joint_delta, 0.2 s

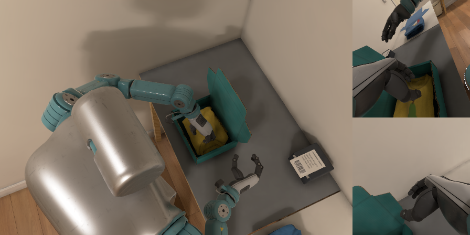R joints -11 35 -27 130 -41 -40 145, 436 -168 182, 70 67 -26, 69 -72 0, 45, tips 15 16 124, 21 76 125, 4 77 125. L joints 45 26 -59 103 58 -67 -18, 411 23 88, -1 3 -100, -23 97 3, 35, tips 15 -22 125, 21 -72 125, 4 -72 125. Torso joints 345. Base. Camera 15 -260 1254, 30 32 -90, 73 -69 0

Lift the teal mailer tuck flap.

R500500500500500500500499t500500500m500500500 L506512526540488486564504t500502500i500499500m500499500 B500500500
